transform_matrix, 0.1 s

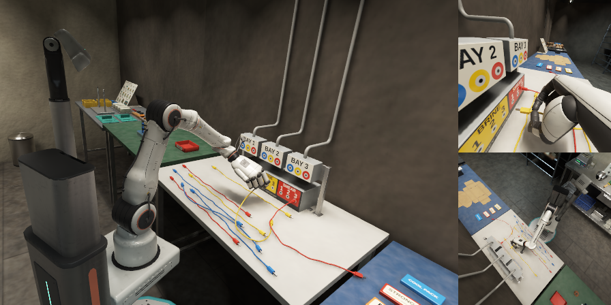R 643 -226 87, 43 -30 -85, -37 -92 14, 0, tips 24 59 155, 27 78 158, 9 64 89, -15 61 80, -31 60 72. Base. Camera -457 -654 686, 81 47 -35, 52 -85 9
matrix: 0.824 -0.369 0.430 0.643 -0.253 -0.919 -0.304 -0.226 0.507 0.141 -0.850 0.087; gripper: 0.000; thumb: 0.024 0.059 0.155; index: 0.027 0.078 0.158; middle: 0.009 0.064 0.089; ring: -0.015 0.061 0.080; little: -0.031 0.060 0.072
base: 0.000 0.000 0.000

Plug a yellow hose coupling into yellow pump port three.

matrix: 0.823 -0.365 0.436 0.642 -0.251 -0.921 -0.298 -0.226 0.510 0.136 -0.849 0.089; thumb: 0.029 0.083 0.140; index: 0.031 0.054 0.141; middle: 0.009 0.064 0.090; ring: -0.014 0.061 0.080; little: -0.030 0.060 0.072
